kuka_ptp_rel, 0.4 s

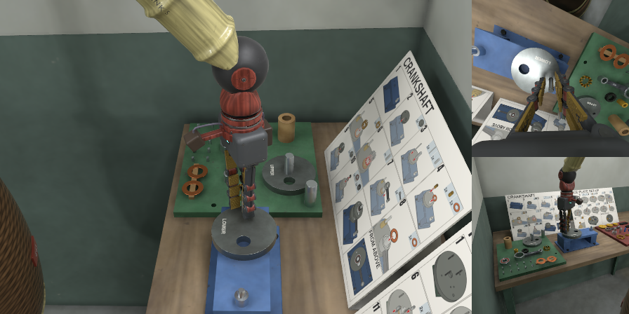R joints 12 22 30 89 -1 38 -15, 598 -118 114, -1 -1 -100, -7 100 -1, 22. Torso joints 302. Camera 418 -713 743, 21 74 -64, 95 -31 -4

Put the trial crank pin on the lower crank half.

PTP_REL {A1 -0.08, A2 -3.33, A3 -1.90, A4 0.76, A5 0.09, A6 4.45, A7 -0.03}
